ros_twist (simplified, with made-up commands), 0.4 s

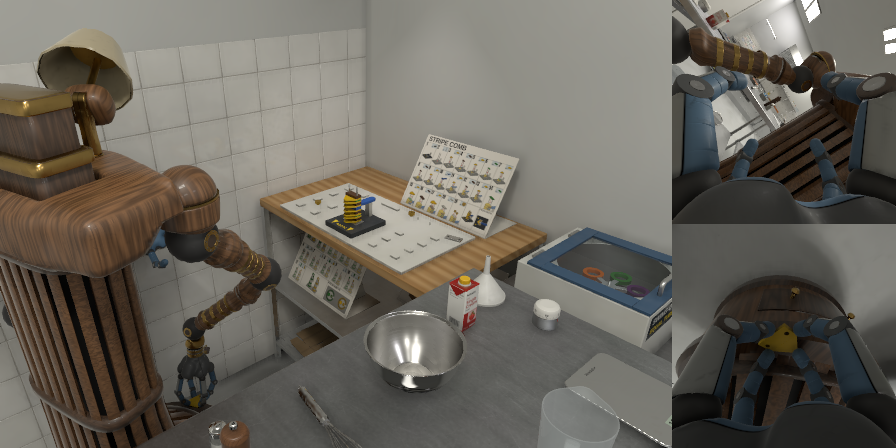R 273 101 296, -22 -9 -97, -35 -92 16, 44, tips 0 -31 179, 31 1 178, 0 33 178, -36 0 179. L 257 94 988, -25 -92 30, 38 19 90, 138, tips 0 79 179, 78 0 179, 0 -79 179, -78 0 179. Base. Camera -675 -1124 1714, 76 48 -44, 52 -85 -2

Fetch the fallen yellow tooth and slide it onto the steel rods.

right_twist: {linear: {x: -0.001, y: 0.001, z: 0.018}, angular: {x: 0.00, y: 0.00, z: 0.00}}
right_gripper: {position: 0.030}
right_thumb: {thumb_x: 0.000, thumb_y: 0.003, thumb_z: 0.000}
right_index: {index_x: 0.002, index_y: -0.003, index_z: 0.000}
right_middle: {middle_x: 0.000, middle_y: 0.000, middle_z: 0.000}
right_ring: {ring_x: 0.000, ring_y: 0.000, ring_z: 0.000}
left_twist: {linear: {x: 0.000, y: 0.000, z: 0.000}, angular: {x: 0.00, y: 0.00, z: 0.00}}
left_gripper: {position: 0.138}
left_thumb: {thumb_x: 0.000, thumb_y: 0.000, thumb_z: 0.000}
left_index: {index_x: 0.000, index_y: 0.000, index_z: 0.000}
left_middle: {middle_x: 0.000, middle_y: 0.000, middle_z: 0.000}
left_ring: {ring_x: 0.000, ring_y: 0.000, ring_z: 0.000}
cmd_vel: {linear: {x: 0.000, y: 0.000}, angular: {z: 0.000}}
